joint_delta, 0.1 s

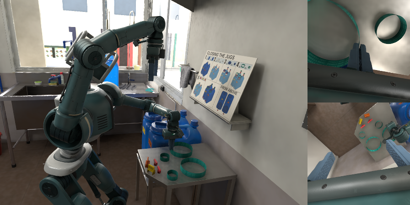R joints 162 2 -127 61 -16 109 -134, 352 -24 1316, 0 0 -100, 0 100 0, 110. L joints 63 42 -67 102 -109 99 -12, 457 190 842, 0 1 -100, -92 -39 -1, 2. Torso joints 343. Base. Camera 467 -880 1482, -12 94 -32, 99 14 6

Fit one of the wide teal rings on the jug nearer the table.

R500500500502500499500500 L551511508522550538516498 B500500500
